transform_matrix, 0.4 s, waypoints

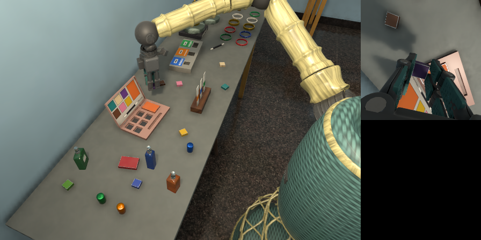R 772 -260 94, 0 -1 -100, -63 77 -1, 27. Camera 395 515 795, 21 -64 -74, -95 -31 0
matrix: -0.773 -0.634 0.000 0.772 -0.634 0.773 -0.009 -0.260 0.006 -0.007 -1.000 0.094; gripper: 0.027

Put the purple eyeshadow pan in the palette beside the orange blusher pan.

matrix: -0.955 -0.295 -0.003 0.764 -0.295 0.955 -0.007 -0.207 0.005 -0.006 -1.000 0.085; gripper: 0.022
